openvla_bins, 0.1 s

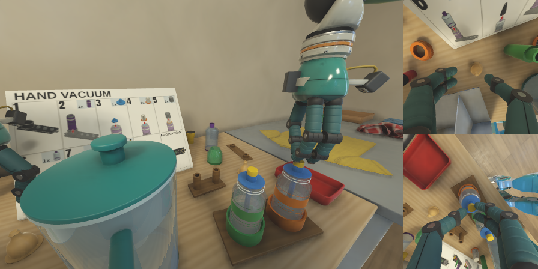R 181 29 247, -1 96 28, -18 27 -94, 13, tips 0 -16 146, 12 15 147, -12 14 147. L -338 103 227, -4 93 35, 99 0 11, 50, tips 0 34 145, 12 -33 147, -12 -33 147. Base. Head -5 21. Camera 1062, 0 -94 -35

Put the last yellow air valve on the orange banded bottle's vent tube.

125 120 140 129 128 128 76 128 122 128 128 134 128 128 134 128 133 136 127 129 128 129 101 128 128 128 128 128 128 128 128 128 128 128 128 128 128
